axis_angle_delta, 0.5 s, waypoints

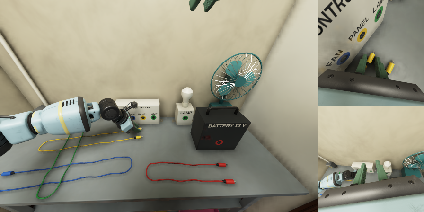R 545 -44 1356, 77 37 -51, 43 -90 0, 28. L 623 184 868, 38 -35 -85, -82 -55 -14, 24. Base. Camera 215 11 1292, 83 10 -54, 12 -99 0

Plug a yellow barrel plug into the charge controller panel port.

right position: 0.1 0.0 0.0
left position: 0.0 0.0 -0.2; rotation: 0.57 -0.43 -0.70 0.1; gripper: 0.0
base: 0.0 0.0 0.0
